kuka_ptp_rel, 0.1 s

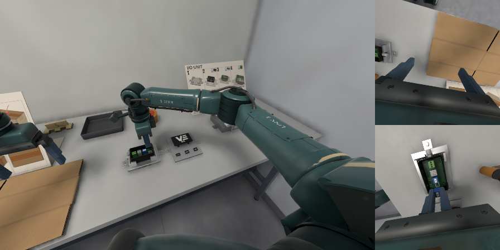R joints 87 12 -87 72 -94 92 -30, 524 -24 80, 0 -1 -100, 100 0 0, 13. L joints 111 54 -106 100 -78 89 -136, 464 274 158, 0 0 -100, 0 100 0, 110. Torso joints 364. Base. Camera 110 -32 466, 73 -29 -61, -37 -93 0

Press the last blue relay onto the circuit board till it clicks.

R: PTP_REL {A1 -0.44, A2 -0.01, A3 -0.25, A4 -0.04, A5 -0.31, A6 -0.46, A7 -0.01}
R: GRIP(6.9)
